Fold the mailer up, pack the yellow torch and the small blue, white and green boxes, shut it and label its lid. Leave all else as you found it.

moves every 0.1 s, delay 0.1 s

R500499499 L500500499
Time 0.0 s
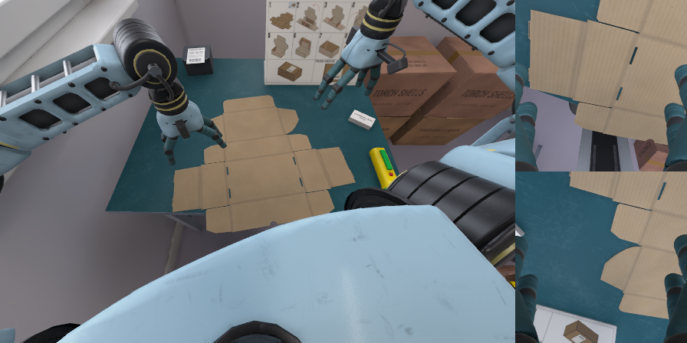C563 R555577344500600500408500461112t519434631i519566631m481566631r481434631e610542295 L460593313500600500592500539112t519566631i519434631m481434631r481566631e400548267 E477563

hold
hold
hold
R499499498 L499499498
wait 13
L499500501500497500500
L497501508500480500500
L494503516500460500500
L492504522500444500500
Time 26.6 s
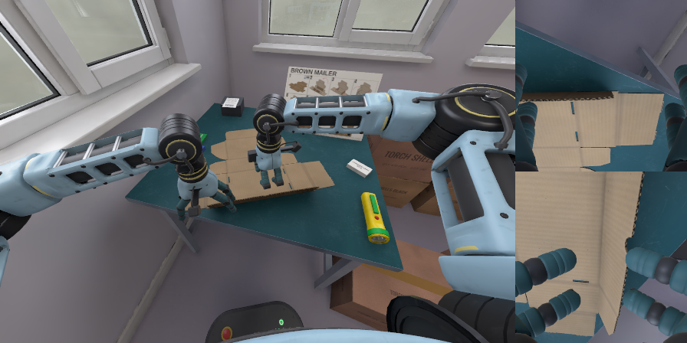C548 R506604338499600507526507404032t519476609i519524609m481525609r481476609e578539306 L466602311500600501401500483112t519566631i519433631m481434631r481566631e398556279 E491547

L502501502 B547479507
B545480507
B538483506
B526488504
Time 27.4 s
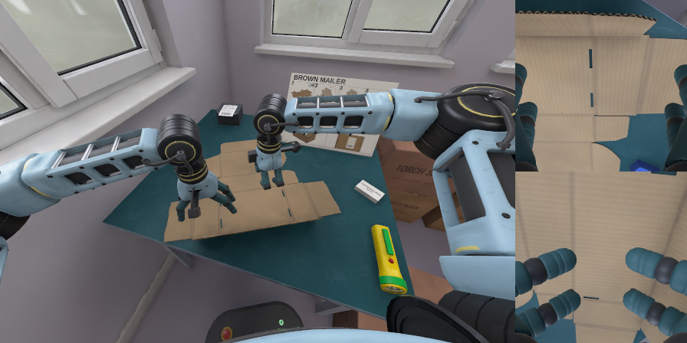C548 R506604336498600507526507404032t519476609i519524609m481525609r481476609e578538306 L466602309500600500401500483112t519566631i519433631m481434631r481566631e397556278 E491547

hold
hold
hold
hold
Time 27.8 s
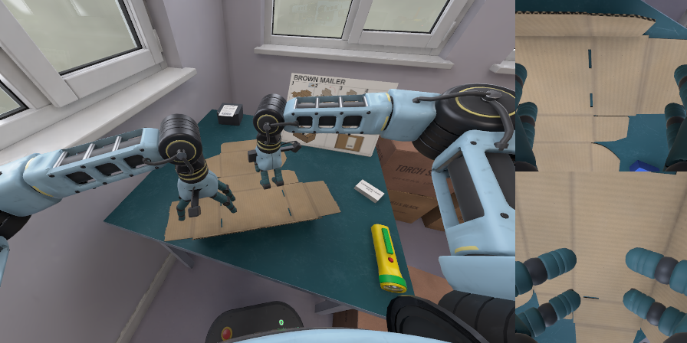C548 R506604336498600506526507404032t519476609i519524609m481525609r481476609e578539306 L466603309500600500401500483112t519566631i519433631m481434631r481566631e397556278 E491547

R516500512492520504500 L508500523
R533502526483540508500 L515502548
R548503538476556512500 L522503568
R554504542474562514500 L524503572
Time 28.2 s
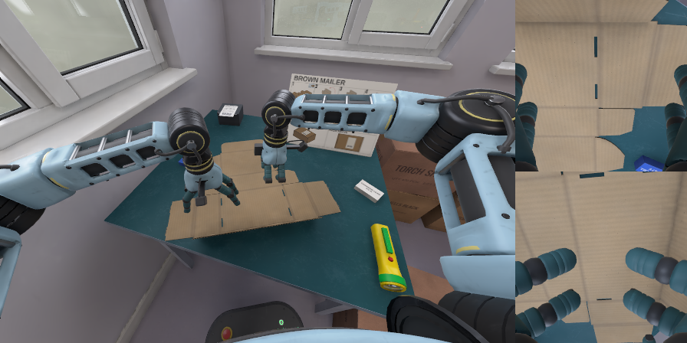C548 R512604341494600497502497400032t519476609i519524609m481525609r481476609e581540306 L469603318500600500401500483112t519566631i519433631m481434631r481566631e401556281 E491547

R555504541473564514500 L518502552
R554503540473564514500 L510500528
R554502539473564513500
R551502537475561512500
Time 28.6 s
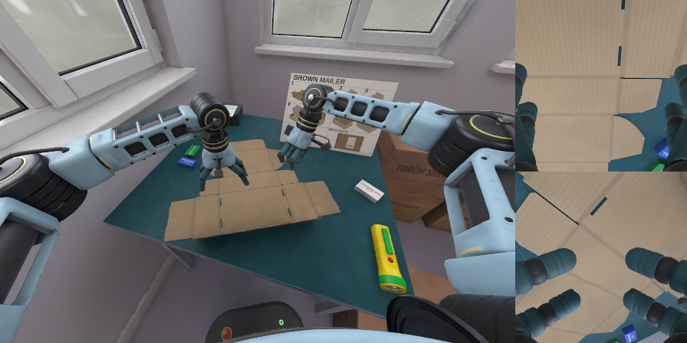C548 R530605355466592479436461434032t519476609i519524609m481525609r481476609e590549302 L474603334499600499401499483112t519566631i519433631m481434631r481566631e414556288 E491547

R537502526482544509500
R521502514490525505500
hold
hold
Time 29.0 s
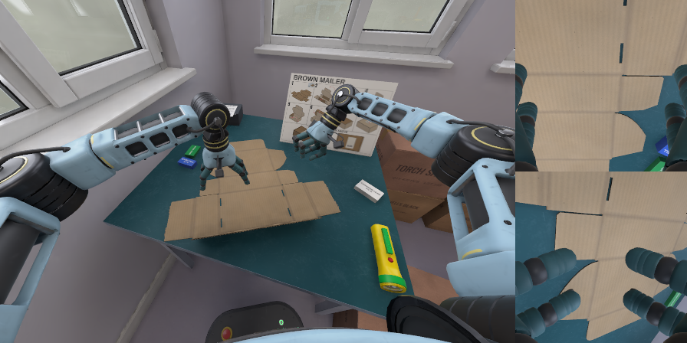C548 R539606362451585481421447470032t519476609i519524609m481525609r481476609e592552301 L474603334499600500401499483112t519566631i519433631m481434631r481566631e413555288 E491547

hold
hold
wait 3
R498499499
hold
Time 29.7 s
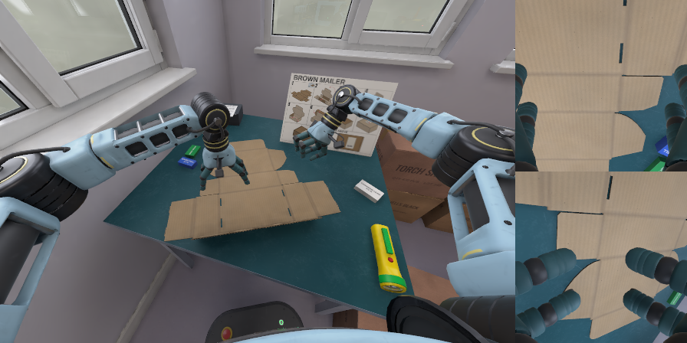C548 R539606362451585481420447470032t519476609i519524609m481525609r481476609e593552301 L474603334500600500401500483112t519566631i519433631m481434631r481566631e414556288 E491547

hold
hold
hold
R497520499 L499520500
R495540499 L499541500
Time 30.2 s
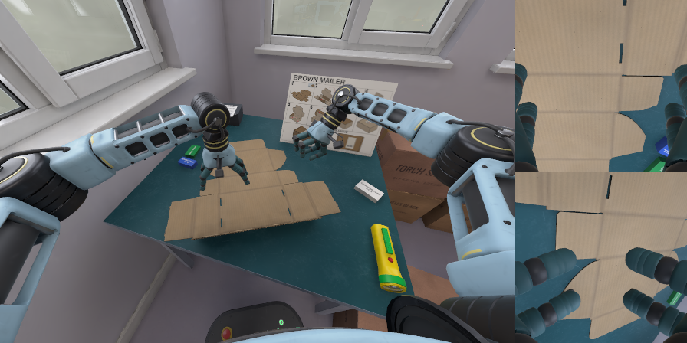C548 R539606362451585481420447470032t519476609i519524609m481525609r481476609e593552301 L474603334500600500401500483112t519566631i519433631m481434631r481566631e414556288 E491547

R494556499e489520506 L499559500
R493558499 L499563500
R494549498 L499556499
R496538497 L499547499
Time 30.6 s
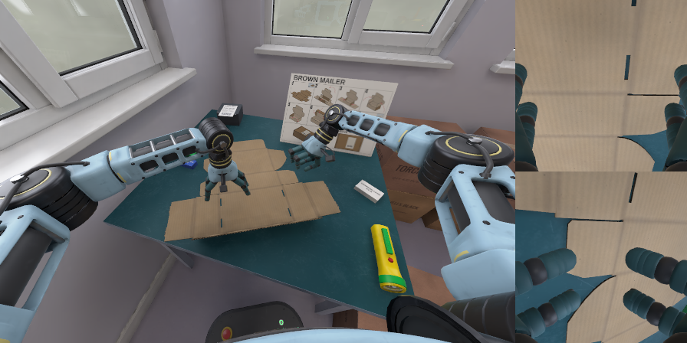C548 R537623362451585480420447470032t519476609i519524609m481525609r481476609e590557302 L474621335499600500401499483112t519566631i519433631m481434631r481566631e414562287 E491547

R497528498 L499534499
R498521498 L499524499
R498514499 L499514499
hold
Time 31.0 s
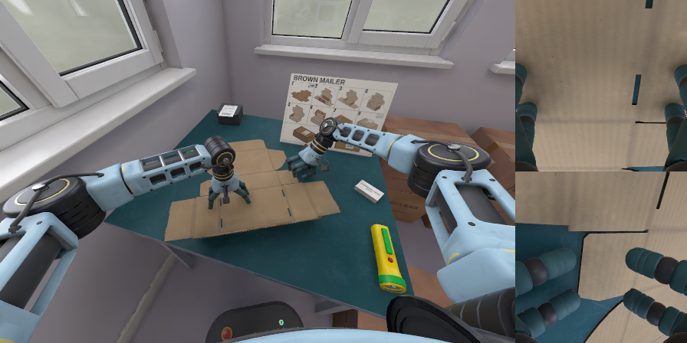C548 R536632362451585481420447470032t519476609i519524609m481525609r481476609e588562304 L474632335500600500401500483112t519566631i519433631m481434631r481567631e415568287 E491547

L499506499500499500500
Lr500499500
Li500501501
hold
Lt500499501r500498501
Li500502501
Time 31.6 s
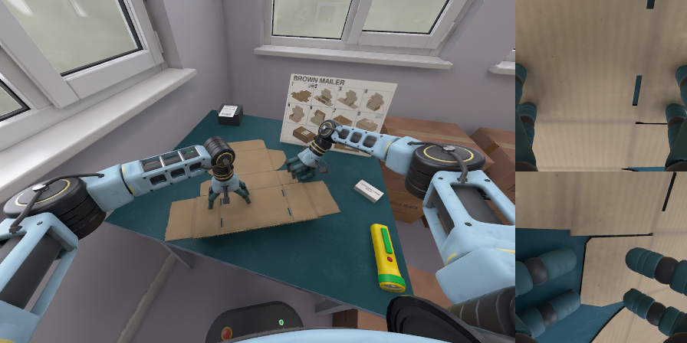C548 R536634363451585481420448470032t519476609i519524609m481525609r481476609e587563304 L474632335500600500401500483112t518567631i519433631m481434631r481567630e415568288 E491547

R500500500
Rr500499501
Rt500499500 Li500502500m500501501
Lr500497501
hold
Lt500498501
Li500502501
L499507499
L499510499
L499511499t501498500
L499512499i500503501
Lr500496502
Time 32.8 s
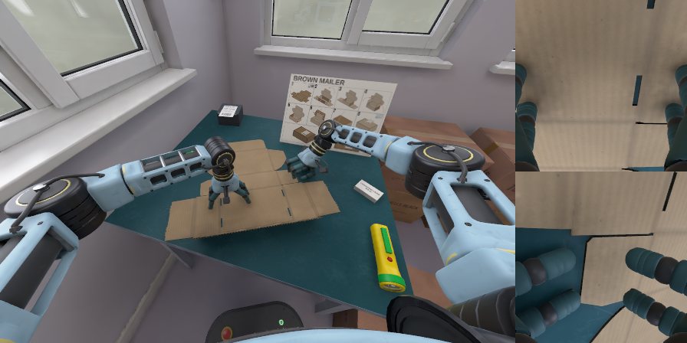C548 R536634363451585481420448470032t519475609i519524609m481525609r481476609e587563305 L474632336500600501401500483112t519567631i519433631m481434631r481567631e415569288 E491547

hold
Rr500499501 Lt500497501
Lt500497502i500503502
Lr500495502
hold
Lt500496501
R497500500 L499513499t500496501i500504502r500495502
R496500500r500498500
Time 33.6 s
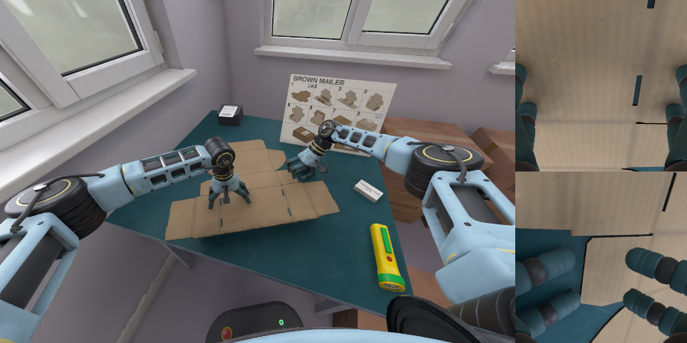C548 R536634363451585481420448470032t519475609i519524609m481525609r481476609e586564305 L474632336500600501401500483112t519567631i519433631m481434631r481567631e415569288 E491547

R494501499 Lt500496502m500502500
R494501499r500499500 Lr500494502
R494501499
R494500499
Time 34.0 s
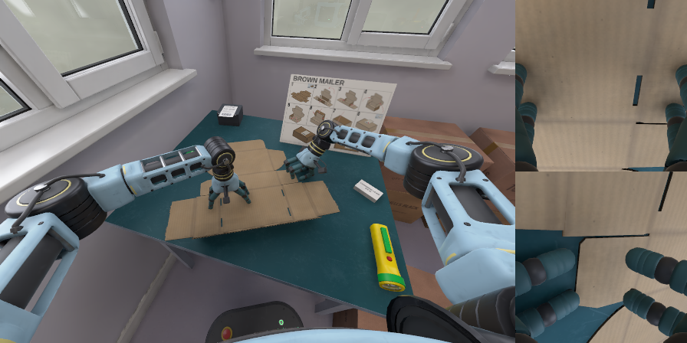C548 R535634363451585481420448470032t519475609i519524609m481525609r481475609e586564305 L474632336500600501401500483112t519567631i519433631m481434631r481567631e415569288 E491547

R493500498
R499501500500500500500 Li500505502r500494503
Lt500495502i500505501r500493503
Rr500501500 Lm500501501
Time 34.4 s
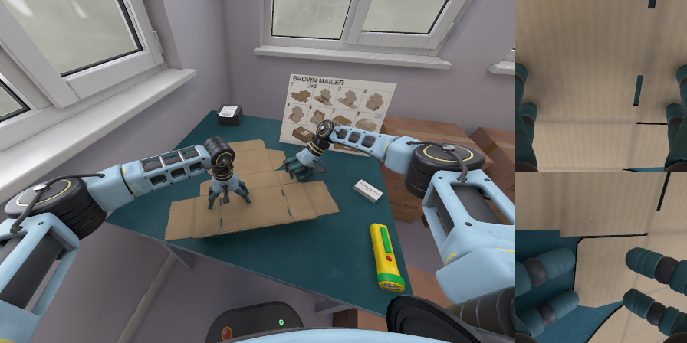C548 R534634363451585482420448471032t519475609i519524609m481525609r481475610e586563305 L474632336500600500401500483112t519567631i519434631m481434631r481567631e415569288 E491547

hold
Lt500494502r500492503
Li500505502
Rr500501500
R497501499500499500500
R495500498501498500500
R495500498504497502500 Li500506503m500503502
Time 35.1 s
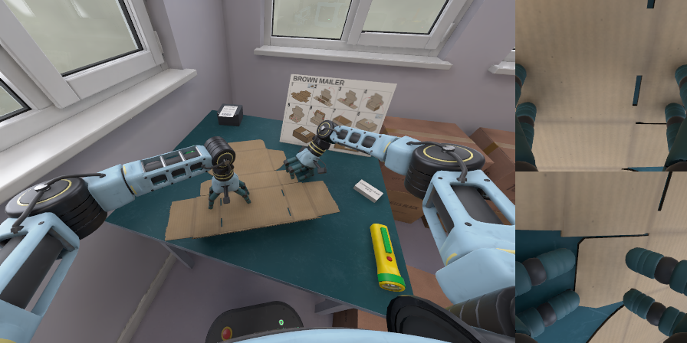C548 R534634363451585482420448470032t519475609i519524609m481525609r481475609e587563305 L474632336499600501401500483112t519566631i519433630m481433631r481567631e415569288 E491547

R495499497509495503500 Lr500492503
R495499497514496506500r500502499
R495498497518496508500r500503499
R495497497520497510500t500501500r500504498 Lr500491503
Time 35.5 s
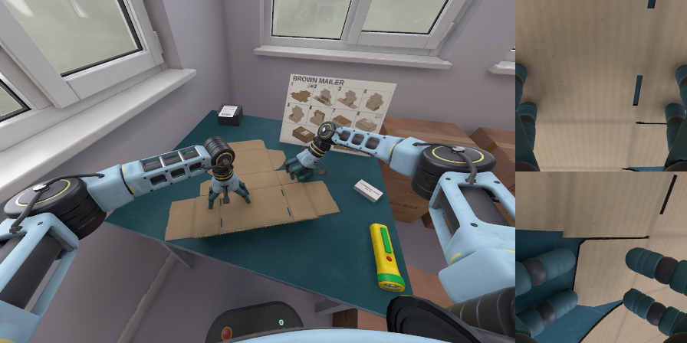C548 R534633363449585489423449462032t519476609i519524609m481525609r481473611e592563302 L474632336500600501401500483112t519567631i519434631m481434631r481567631e414569288 E491547

R495496498521498511500t500500501
R493496499517503510500r500505497 L499513499499500500500t500494503
R491497500512509508500r500506497
R490498501506516506500r500506497
